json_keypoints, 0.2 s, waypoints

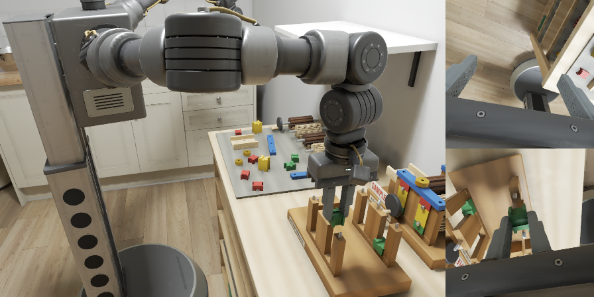R 427 -625 168, -1 0 -100, -99 13 1, 23. L 552 310 220, 0 0 -100, 0 -100 0, 110. Base. Camera 85 -1048 575, 25 85 -46, 95 -31 -5
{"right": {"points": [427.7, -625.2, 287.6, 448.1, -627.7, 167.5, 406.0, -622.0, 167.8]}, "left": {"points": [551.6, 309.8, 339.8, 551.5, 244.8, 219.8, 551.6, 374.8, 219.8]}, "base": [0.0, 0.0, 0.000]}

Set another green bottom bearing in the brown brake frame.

{"right": {"points": [428.6, -624.8, 274.3, 438.3, -626.8, 154.2, 418.5, -624.1, 154.3]}, "left": {"points": [551.5, 310.9, 339.5, 551.4, 245.9, 219.5, 551.5, 375.9, 219.5]}, "base": [0.0, 0.0, -0.001]}
